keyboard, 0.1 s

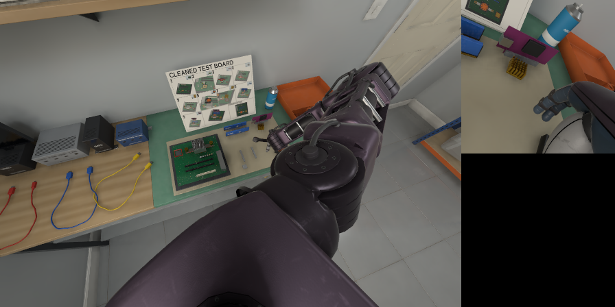R 188 640 399, 0 100 0, 33 0 94, 68, tips 13 -1 104, 20 79 106, 5 79 106, -8 34 56, -18 33 50. Base. Head -42 62. Camera 703, 0 88 47, 100 0 0

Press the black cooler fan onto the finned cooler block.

> d17 f2 q1
